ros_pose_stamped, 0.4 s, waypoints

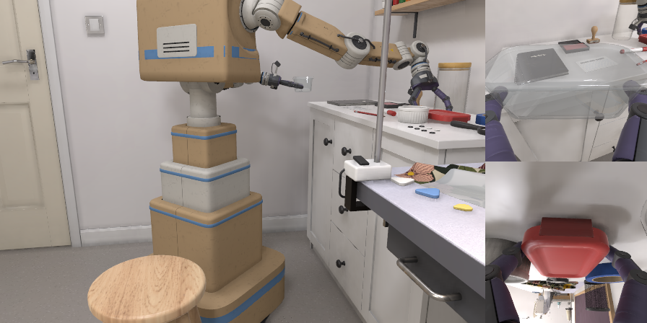R 345 -716 821, -41 -41 -82, 70 -71 0, 92, tips 0 -56 146, 0 53 147. L 497 -138 890, 47 -86 -21, -88 -48 0, 126, tips 0 79 143, 0 -82 142. Camera -1031 -978 979, 77 59 -24, 61 -79 -2
right_pose: {position: {x: 0.3453, y: -0.7162, z: 0.8209}, orientation: {x: 0.882, y: 0.363, z: -0.278, w: 0.117}}
right_gripper: {position: 0.0925}
right_thumb: {thumb_x: 0.0000, thumb_y: -0.0558, thumb_z: 0.1463}
right_index: {index_x: 0.0000, index_y: 0.0533, index_z: 0.1469}
left_pose: {position: {x: 0.4971, y: -0.1380, z: 0.8896}, orientation: {x: 0.670, y: -0.395, z: 0.540, w: 0.321}}
left_gripper: {position: 0.1261}
left_thumb: {thumb_x: 0.0000, thumb_y: 0.0794, thumb_z: 0.1427}
left_index: {index_x: 0.0000, index_y: -0.0815, index_z: 0.1416}

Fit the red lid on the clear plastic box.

right_pose: {position: {x: 0.3450, y: -0.7172, z: 0.8259}, orientation: {x: 0.886, y: 0.357, z: -0.273, w: 0.116}}
right_gripper: {position: 0.0760}
right_thumb: {thumb_x: 0.0000, thumb_y: -0.0274, thumb_z: 0.1443}
right_index: {index_x: 0.0000, index_y: 0.0148, index_z: 0.1420}
left_pose: {position: {x: 0.4971, y: -0.1379, z: 0.8898}, orientation: {x: 0.670, y: -0.395, z: 0.540, w: 0.321}}
left_thumb: {thumb_x: 0.0000, thumb_y: 0.0541, thumb_z: 0.1504}
left_index: {index_x: 0.0000, index_y: -0.0468, index_z: 0.1510}
